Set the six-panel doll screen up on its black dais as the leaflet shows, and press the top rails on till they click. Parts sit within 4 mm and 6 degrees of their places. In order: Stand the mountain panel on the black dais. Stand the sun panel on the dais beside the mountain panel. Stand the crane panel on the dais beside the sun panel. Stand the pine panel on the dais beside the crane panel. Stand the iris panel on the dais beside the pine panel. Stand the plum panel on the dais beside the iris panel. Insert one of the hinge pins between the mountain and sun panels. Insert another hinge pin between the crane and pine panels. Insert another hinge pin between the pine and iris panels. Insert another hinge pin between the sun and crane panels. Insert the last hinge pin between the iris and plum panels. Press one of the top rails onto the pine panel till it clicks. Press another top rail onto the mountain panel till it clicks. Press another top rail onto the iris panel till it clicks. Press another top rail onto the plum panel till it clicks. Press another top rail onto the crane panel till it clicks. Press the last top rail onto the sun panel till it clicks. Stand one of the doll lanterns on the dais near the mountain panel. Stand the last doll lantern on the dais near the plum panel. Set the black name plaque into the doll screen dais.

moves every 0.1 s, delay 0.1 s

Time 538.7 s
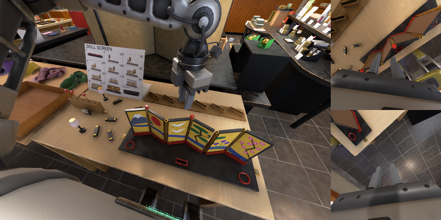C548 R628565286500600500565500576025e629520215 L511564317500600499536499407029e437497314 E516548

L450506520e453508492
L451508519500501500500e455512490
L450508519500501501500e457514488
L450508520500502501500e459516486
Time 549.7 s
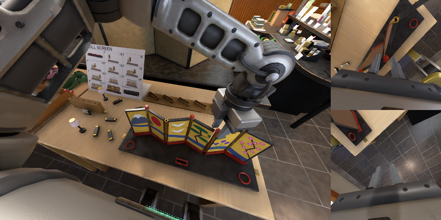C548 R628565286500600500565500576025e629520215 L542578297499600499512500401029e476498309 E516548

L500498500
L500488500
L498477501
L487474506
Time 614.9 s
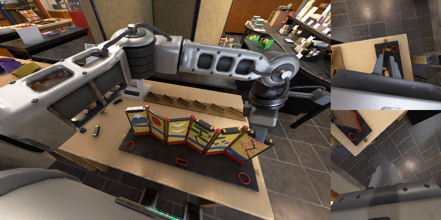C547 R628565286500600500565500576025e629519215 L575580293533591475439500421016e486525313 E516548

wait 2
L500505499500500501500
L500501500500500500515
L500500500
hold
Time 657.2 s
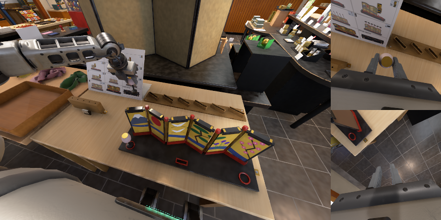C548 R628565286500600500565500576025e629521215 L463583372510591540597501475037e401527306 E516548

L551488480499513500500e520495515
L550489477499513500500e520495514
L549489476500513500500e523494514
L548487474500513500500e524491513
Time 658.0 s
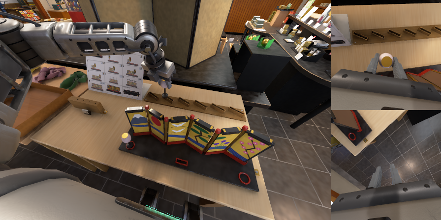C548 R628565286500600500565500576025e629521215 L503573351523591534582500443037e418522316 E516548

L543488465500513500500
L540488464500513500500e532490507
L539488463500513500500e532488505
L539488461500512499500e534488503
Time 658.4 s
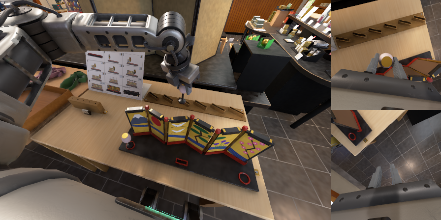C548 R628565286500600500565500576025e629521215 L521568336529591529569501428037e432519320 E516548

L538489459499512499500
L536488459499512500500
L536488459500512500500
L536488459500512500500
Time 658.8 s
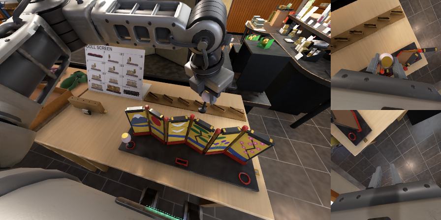C548 R628565286500600500565500576025e629521215 L540562316534591522553501415037e451513321 E516548

L536488459500511500500
L536488459500511500500
L536489458500511499500
L536490459500510499500
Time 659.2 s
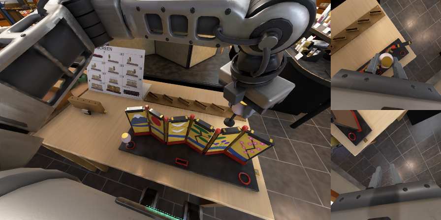C548 R628565286500600500565500576025e629521215 L554557300537592517540501408037e465510319 E516548

L536491459500509500500
L536497458500509500500
L535504460500507499500
L528517467500504499500
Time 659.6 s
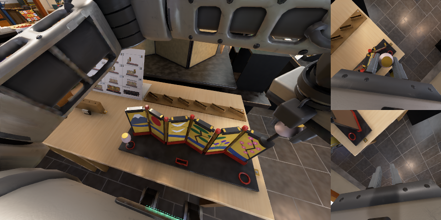C548 R628565286500600500565500576025e629521215 L569555281539592512527501404037e483508311 E516548

L520530476
L511543488
L504551497
L500554500
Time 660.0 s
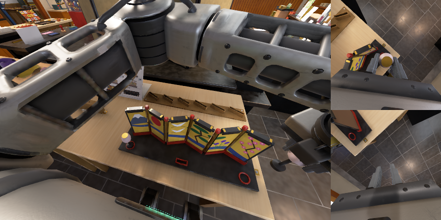C548 R628565286500600500565500576025e629521215 L577573273539591511525501403037e495516305 E516548

L499554500
L499554500
L500551500
L500539501
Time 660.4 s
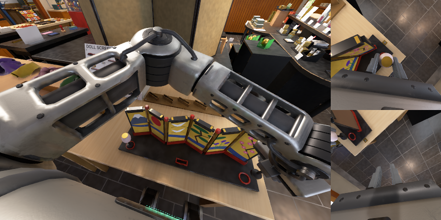C548 R628565286500600500565500576025e629521215 L577596273539591511525501403037e497527305 E516548

L500525500
Re500500499 L499513500e499515501
L499506501e497515502
Le497507502
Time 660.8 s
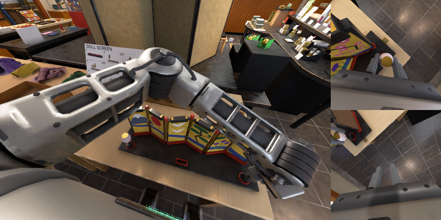C548 R628565286500600500565500576025e629521215 L577604273539591511525501403037e497532305 E516548

L500500500
hold
hold
L500503500499500500500
L501507500498500501500
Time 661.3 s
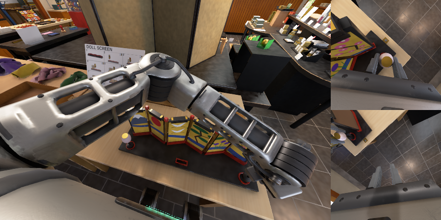C548 R628565286500600500565500576025e629521215 L577604273539591511525501403037e497535305 E516548

L501508501
L500507500
L500507500
L500507500e499510500
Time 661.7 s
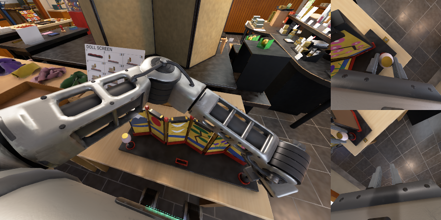C548 R628565286500600500565500576025e629521215 L577608273539592509525499403037e497537305 E516548

hold
L500501500
hold
hold
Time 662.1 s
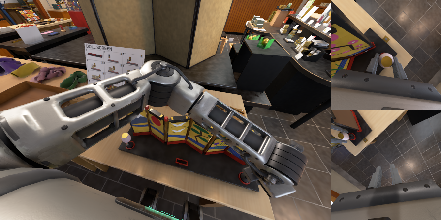C548 R628565286500600500565500576025e629521215 L577608273539592509525499403037e497539305 E516548

L500500499500500500515
hold
L500500500
hold
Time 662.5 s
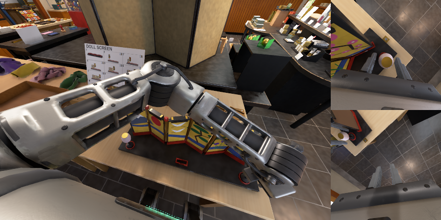C548 R628565286500600500565500576025e629521215 L577608273539592509525499403052e497539305 E516548

L500498500
L500489500
L500478500
L500465501
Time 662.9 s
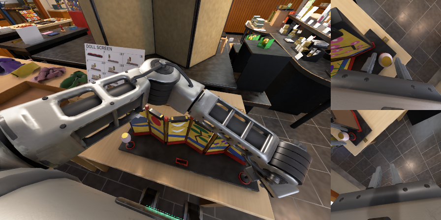C548 R628565286500600500565500576025e629521215 L577604273539592509525499403052e496536305 E516548

L500455500
L500450500
L500449500
L500451500
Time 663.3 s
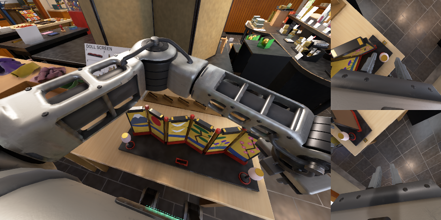C548 R628565286500600500565500576025e629521215 L577585273539592509525499403052e495528306 E516548

L500454500
L500464500
L500475500
L500487500
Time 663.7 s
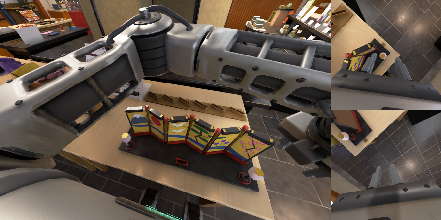C548 R628565286500600500565500576025e629521215 L577567273539592509525499403052e494518306 E516548

hold
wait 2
L501500500
R500499500e500502500 Le500502500
Re500506500 L500499500e499505499
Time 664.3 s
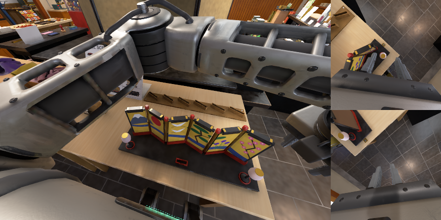C548 R628565286500600500565500576025e629521215 L577566273539592509525499403052e494518306 E516548

Re499510501 Le499507499
Re499512502 Le499508498
Re499512502 Le500508498
R500500500e499510502 L500500500e500508498
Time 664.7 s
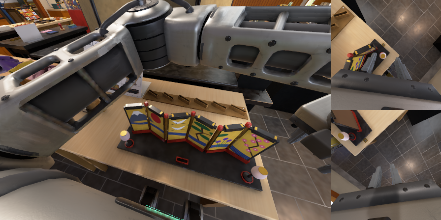C548 R628559286500600500565500576025e629519215 L577560273539592509525499403052e494515305 E516548

Re500507501 L500501500e499506499
R500501500 Le501504499
hold
hold
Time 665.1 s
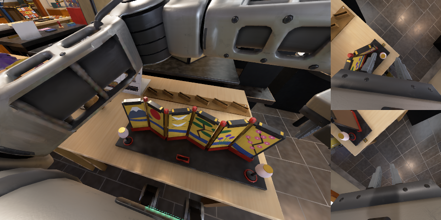C548 R628554286500600500565500576025e628518216 L577555273539592509525499403052e494513305 E516548

R500500500
hold
hold
L497489502500499500500
L491478505500497500500
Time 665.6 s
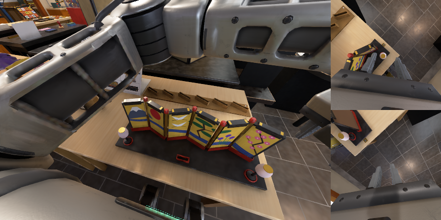C548 R628554286500600500565500576025e628518216 L577554274539592510525499403052e494512305 E516548

L478477513500495500500
L465482521500495500503
L457492526500494500500
L454500527500493500500
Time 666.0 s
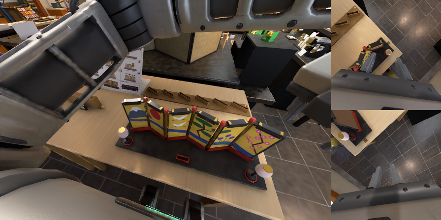C548 R628554286500600500565500576025e628518216 L563546282538592513533499406055e481508312 E516548

L453506528500492500500
L453508529500492500500
L452509529500492500500
L452509528500492500500
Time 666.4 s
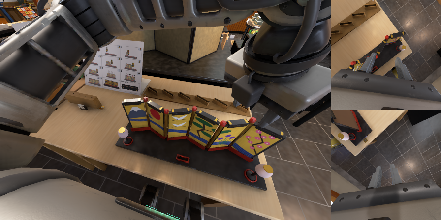C548 R628554286500600500565500576025e628518216 L545548292538591517543499410055e466510318 E516548

L453508528500491501500
L453508528501491501500
L453509528501491500500
L452509527500491500503
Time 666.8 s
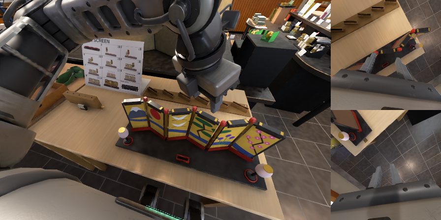C548 R628554286500600500565500576025e628518216 L524552305535591522554500416055e443515321 E516548

L452508526500491500500
L452508526500491500500
L452508525500491500500
L451508525500491501500
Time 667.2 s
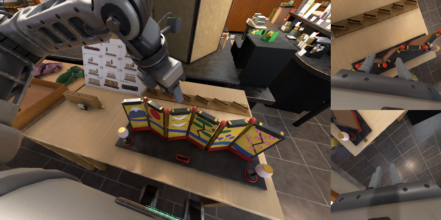C548 R628554286500600500565500576025e628518216 L503556316533591527565499424058e419521317 E516548

L450508524501491501500
L450508523501491500500
L450508522500491500500
L449508521500491500500
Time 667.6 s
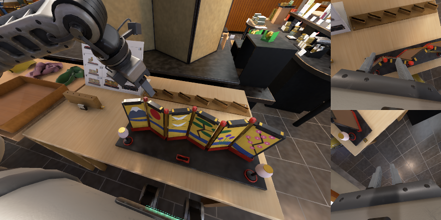C548 R628554286500600500565500576025e628518216 L479559327528591532576499435058e394528300 E516548

L449508521500491500500
L449508520501491500500
L449508519501491500500
L448508518500491501503
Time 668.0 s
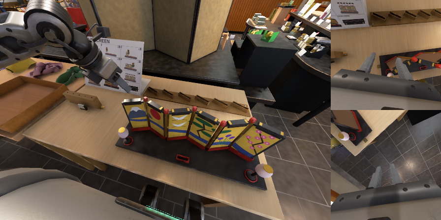C548 R628554286500600500565500576025e628518216 L456563336524590536584499445058e382530282 E516548

L448508518500491501500
L448508517501491500500
L448508516501492500500
L447508516500492500500
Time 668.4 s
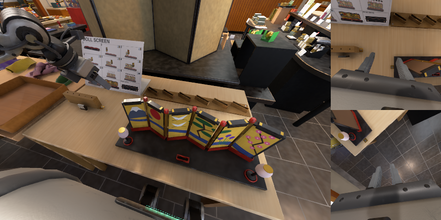C548 R628554286500600500565500576025e628518216 L436566343520590539590500455061e377529271 E516548

Re500499500 L448509516500492500500e496502482
L448509516500493500500
L448509516501493500500
L448512515501493501500
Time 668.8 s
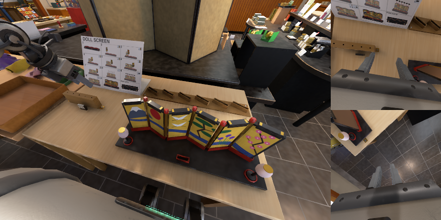C548 R628554286500600499565500576025e628517216 L413570350516590541594499465061e375529263 E516548

L450516515501495501500
L453522514500497500500
L461532512
L471541509
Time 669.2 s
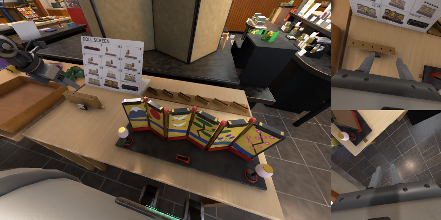C548 R628554286500600500565500576025e628517216 L392578356513590542596499472061e375529261 E516548

L484546505
L495546502
L500537500
L501524499
